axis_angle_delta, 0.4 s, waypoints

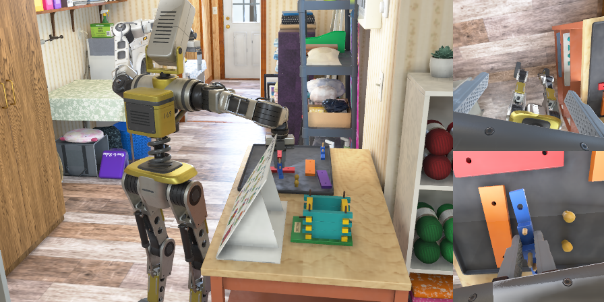R 208 -418 76, 0 0 -100, 51 -86 0, 17. L 381 133 404, 0 0 -100, 0 -100 0, 110. Base. Camera -1462 -1214 797, 80 50 -34, 52 -85 -3

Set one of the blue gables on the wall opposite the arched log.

right position: -4.9 -13.3 6.1; rotation: -0.04 0.04 -1.00 3.4; gripper: 0.0
left position: 0.0 0.0 -0.1
base: 0.0 0.0 0.0
